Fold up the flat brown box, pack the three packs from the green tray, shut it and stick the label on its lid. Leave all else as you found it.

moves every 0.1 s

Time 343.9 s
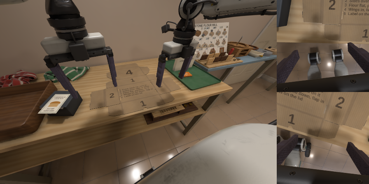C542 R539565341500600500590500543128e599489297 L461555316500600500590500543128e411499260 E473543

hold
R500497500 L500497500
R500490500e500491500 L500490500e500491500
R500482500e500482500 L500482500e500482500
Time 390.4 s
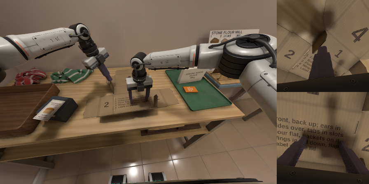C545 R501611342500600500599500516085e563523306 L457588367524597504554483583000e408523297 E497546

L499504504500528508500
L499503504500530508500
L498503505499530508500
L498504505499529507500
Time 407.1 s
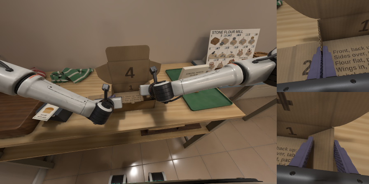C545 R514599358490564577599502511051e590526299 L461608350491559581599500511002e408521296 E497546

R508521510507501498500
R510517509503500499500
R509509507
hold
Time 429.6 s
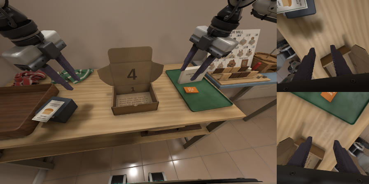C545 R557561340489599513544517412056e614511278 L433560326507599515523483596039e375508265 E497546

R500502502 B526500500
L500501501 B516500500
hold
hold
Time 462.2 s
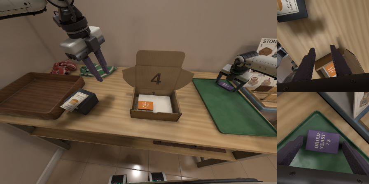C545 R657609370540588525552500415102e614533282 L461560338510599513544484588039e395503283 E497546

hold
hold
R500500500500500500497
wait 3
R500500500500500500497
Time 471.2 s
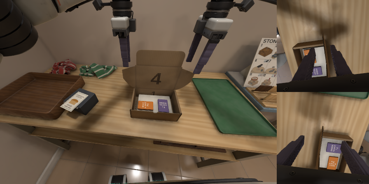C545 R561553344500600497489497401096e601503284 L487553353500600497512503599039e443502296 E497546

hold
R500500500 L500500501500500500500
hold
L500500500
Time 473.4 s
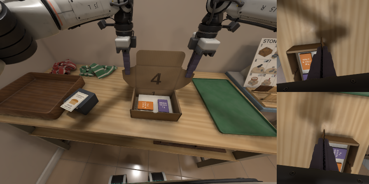C545 R561566344500600498488498401002e605508285 L487567352500600498509502600002e437507298 E497546

R499500498500504500500 L500500498500496500500
R499500497499508500500 L500500497499492500500
R498500495499515500500 L501500495499486500500
R497500493500520500500 L501500492500479500500e495492498
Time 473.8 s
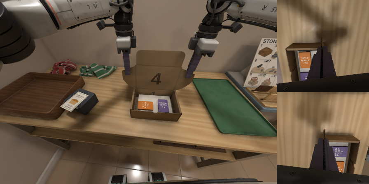C545 R561566343500600498475498403002e605508284 L487567351500600498496502600002e436506298 E497546

R496500492500523500500 L502500491500476500500
R496500492500525500500 L503500492499475500500
R495500493499526500500e500494497 L504500492499475500500
R494500493499525500500 L504500492500475500500
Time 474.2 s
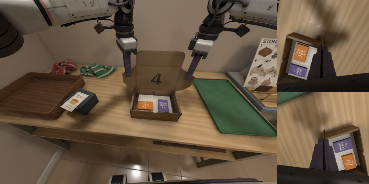C545 R559566339500600498441498419002e606506282 L488567348500600498460502592002e434504297 E497546

R493500494500525500500 L505500492500475500500
R493500494500525500500 L506500493499475500500
R493500495499525500500 L507499494499475500500
R492500496499525500500 L507499494500475501500
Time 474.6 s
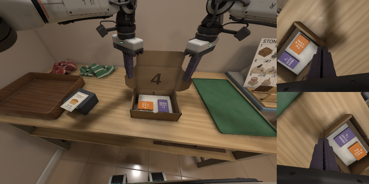C545 R557566337500600498415499447002e606505282 L490567344500600498429501570002e434501296 E497546

R492500497500525499500 L507500495500475501500
R492500497500526499500 L508500496500475500500
R491500498500526500500e495493500 L508500496500475500500
R491500499500525500500e494492500 L509500497500475500500
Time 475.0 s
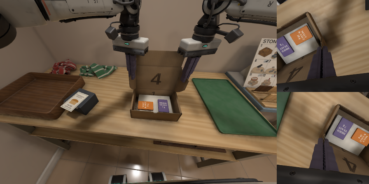C545 R553566335500600498401499483002e604502282 L493566342500600498408501538002e436500295 E497546

R492500500500525499500 L509500498500476500500
R492500501500525499500 L509500499500476501500
R493500501500522500500 L508500499500478501500e510495498
R494501501500519500500 L507500500500482500500e507494497
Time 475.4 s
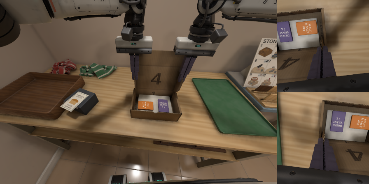C545 R549566335500600497402500519002e602500283 L497566341500600497400500503002e440498294 E497546

R496501501500513500500 L505500500500488500500e504497498
R498500500500507500500 L503500500500493500500
hold
hold
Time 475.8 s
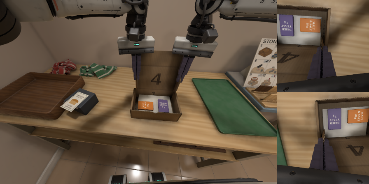C545 R548566336500600498405500531002e601499283 L498567341500600498400500490002e441498294 E497546

hold
R502500500500496500540 L499500500500504500540
R503500499500491500540 L497500500500509500540
R506500499500484500540 L494500500500516500540
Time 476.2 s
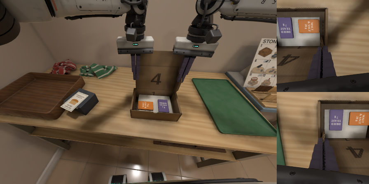C545 R549566335500600498402500522014e601500283 L497567341500600498400500500012e441498294 E497546

R508500499500478501540 L492499500500522499540
R508497500500475501529 L492497501500525499521
R508494501500474500500 L491494502500526500500
R509492502500474500500 L491491503500526500500
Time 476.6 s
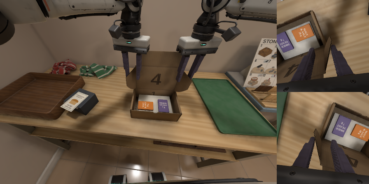C545 R553565336500600498401500483045e604502282 L493565342500600498407500538042e437499294 E497546

R509489502500475501500 L492488504500526499500
R508481503500476501500 L493481505499525499500
R508474504501477501500e498492497 L493474505500523499500
R512477502502477501500 L494471503501523497500
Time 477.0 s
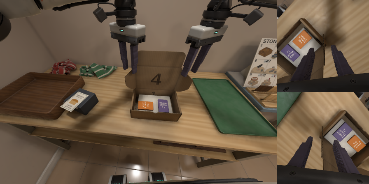C545 R557556337499600499414499449054e604501281 L490555344501600498428502569043e436498294 E497546

R516484500503476501500 L493472502502523493500
R520492500505475502500 L494476501503523490500
R522498500506475503500 L495479500503523489500
R523500499505475504500 L499479500503523488500
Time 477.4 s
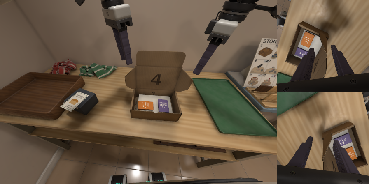C545 R566553336495600505439501421054e612503276 L488544345516599499457508590043e428496293 E497546

R522501499505475503500 L503479502504522487500
R518502501505475502500 L510478504504521486500
R513503503506474501500 L518476507504520485500
R509504505506474500500e507504493 L529476510504518483500
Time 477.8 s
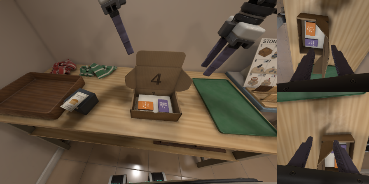C545 R573554337489599511474508404054e619509270 L494534347537593496489508599043e425498293 E497546

R506505507505475499500 L536477511505517482500
R503505509505475498500 L538483511505514483500
R501506510506474498500 L537493509504511486500
R500506510506474498500 L527503505502507492500
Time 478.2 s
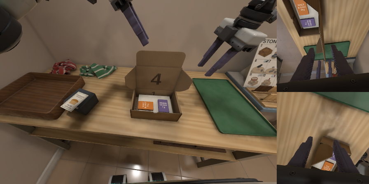C545 R574556341487598514513516402054e620511269 L510529350556582492511503599043e436502296 E497546

R498506510506475498500 L515510501
R497506511506475498500 L506507500
R497507511506475497500 L501503500
R497507512506475497500
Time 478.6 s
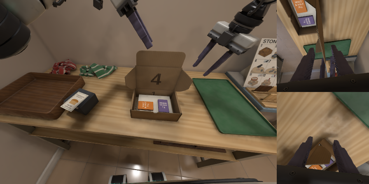C545 R573559346484597517549523416054e620513271 L512531350557582492512502599043e438504297 E497546

R497506511506475497500
R497505510505477498500
R498505509505481498500e498500503
R499503506503487499500
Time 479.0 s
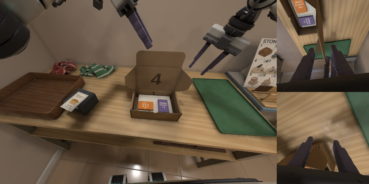C545 R572561350482597519574526438054e619515273 L512531350557582492512502599043e437504297 E497546

R499501502502493499500
hold
hold
hold
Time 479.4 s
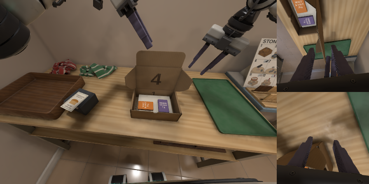C545 R572561350482596519576526441054e618515273 L512531350557582492512502599043e437504297 E497546

L504506498
L509513497501499500500
L513519498
L514521498
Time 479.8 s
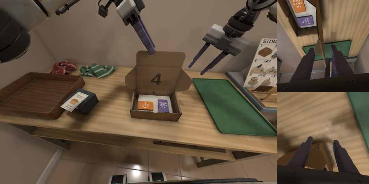C545 R572561350482596519576526441054e619515273 L517537349557582493511501599043e435506298 E497546

L516522498e501507503
L515521499e502506502
R500501500 L512517499
L508512499
